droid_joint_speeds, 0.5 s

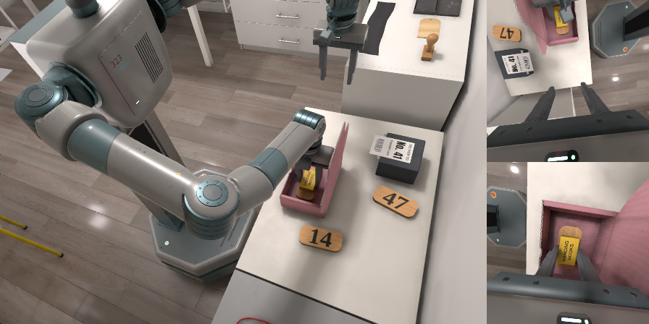R joints 79 12 -101 89 -101 76 -11, 584 17 35, 0 0 -100, 100 0 0, 44. L joints 93 46 -90 105 93 -92 -32, 594 257 244, -1 0 -100, -100 2 1, 66. Torso joints 777. Base. Camera 754 -502 930, -36 47 -81, 90 39 -17

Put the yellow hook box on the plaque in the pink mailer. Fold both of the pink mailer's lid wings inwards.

[0.04, 0.01, 0.02, 0.04, 0.03, 0.03, 0.02, 0.55, 0.00, 0.00, 0.00, 0.00, 0.00, 0.00, 0.00, 0.77, 0.000, 0.000, 0.000, 0.000]
